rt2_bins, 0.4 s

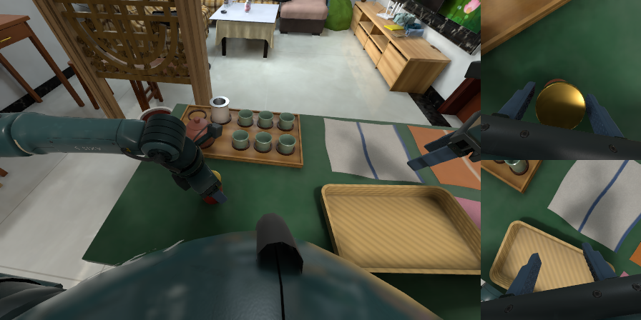R 409 -314 169, 24 24 -94, 70 -71 0, 65. L 357 116 42, 20 -22 -95, -71 -70 1, 77. Base. Head 8 50. Camera 106 11 457, 64 9 -76, 14 -99 0

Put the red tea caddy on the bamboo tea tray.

0 128 128 128 128 128 128 105 128 128 124 128 128 128 76 128 128 128 128 128
